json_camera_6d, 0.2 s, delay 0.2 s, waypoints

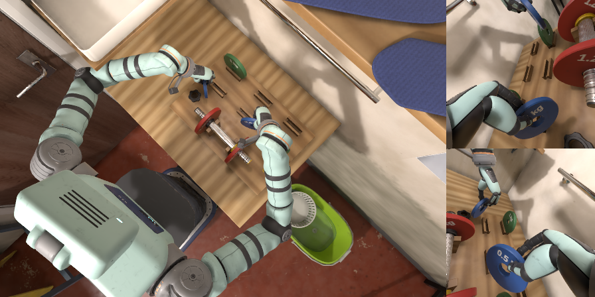R 108 -87 875, -9 13 99, 7 -99 14, 3, tips 16 30 104, 18 48 105, 1 44 105. L -64 -240 980, 1 9 100, -100 9 0, 4, tips 13 -28 104, 17 -45 105, 3 -45 105. Base. Camera 1067, -1 -14 -99
{"right": {"position": [0.108, -0.087, 0.875], "rotation": [-0.994, -0.078, -0.079, 0.066, -0.988, 0.139], "gripper": 0.003, "thumb": [0.016, 0.030, 0.104], "index": [0.018, 0.048, 0.105], "middle": [0.001, 0.044, 0.105]}, "left": {"position": [-0.064, -0.240, 0.980], "rotation": [0.086, 0.992, -0.095, -0.996, 0.087, 0.003], "gripper": 0.004, "thumb": [0.013, -0.028, 0.104], "index": [0.017, -0.045, 0.105], "middle": [0.003, -0.045, 0.105]}, "base": [0.000, 0.000, 0.000]}

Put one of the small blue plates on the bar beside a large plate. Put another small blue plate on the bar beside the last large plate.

{"right": {"position": [0.126, -0.042, 0.865], "rotation": [-0.976, 0.215, -0.037, -0.218, -0.966, 0.137], "gripper": 0.000, "thumb": [0.017, 0.063, 0.086], "index": [0.016, 0.024, 0.092], "middle": [0.004, 0.034, 0.098]}, "left": {"position": [-0.075, -0.227, 0.978], "rotation": [-0.182, 0.983, -0.006, -0.983, -0.182, 0.036], "gripper": 0.000, "thumb": [0.018, -0.061, 0.086], "index": [0.015, -0.023, 0.092], "middle": [0.005, -0.033, 0.099]}, "base": [0.001, 0.000, 0.000]}
